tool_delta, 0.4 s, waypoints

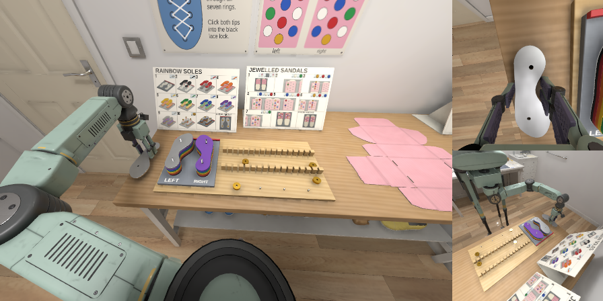R -342 460 454, 0 100 0, 98 0 -20, 47. Base. Head 3 45. Camera 495, 0 71 71, 100 0 0

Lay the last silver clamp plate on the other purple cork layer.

R501511403500499514491 B500500500
